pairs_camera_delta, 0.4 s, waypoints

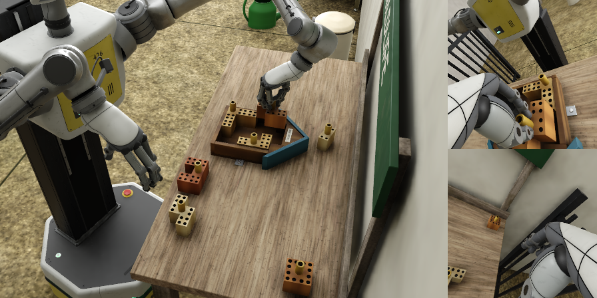R -185 32 947, 0 72 70, 82 40 -42, 104, tips 9 -10 133, 25 112 135, 7 113 135, -11 113 131. L 146 -136 1385, 0 72 69, 98 -14 14, 11, tips 16 -37 135, 26 -64 135, 7 -64 136, -11 -40 67. Camera 994, -1 -72 -70

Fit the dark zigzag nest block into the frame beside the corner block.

R: position x=+0 y=+0 z=+0 rotation rx=+0.0 ry=+0.0 rz=-0.1 | L: position x=+0 y=+7 z=+7 grip=-11 thumb thumb_x=+2 thumb_y=-10 thumb_z=-3 index index_x=-1 index_y=+5 index_z=-1 middle middle_x=+0 middle_y=+5 middle_z=-2 ring ring_x=+0 ring_y=+0 ring_z=+0
